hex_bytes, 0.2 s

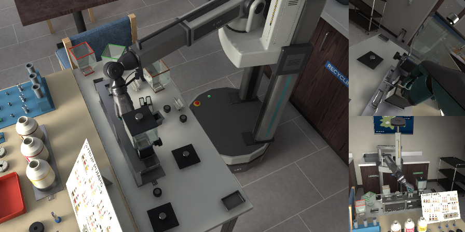R -186 1120 819, 6 100 3, 31 1 -95, 2, tips 15 39 121, 24 55 121, 6 57 122, -8 29 65, -17 31 56. Base. Camera 1322, -1 80 60, 100 1 0

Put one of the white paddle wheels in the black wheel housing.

800800800800800800F5E7FF7F380280180E8078008108018027FC810800800800800800800
